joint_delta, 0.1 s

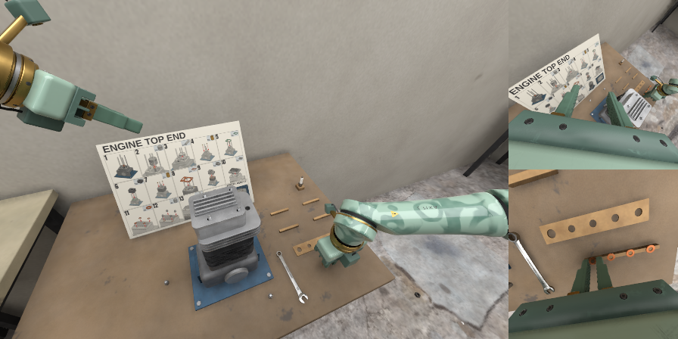R joints 94 47 -117 117 -132 76 34, 411 -211 22, 2 0 -100, 35 -94 0, 13. L joints 92 66 -47 125 -120 96 -5, 493 234 406, 58 -39 -71, -56 -83 0, 51. Torso joints 264. Base. Head 0 41. Camera 182 0 566, 75 0 -66, 0 -100 0

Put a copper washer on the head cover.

R504501501503503503498487 B500500500
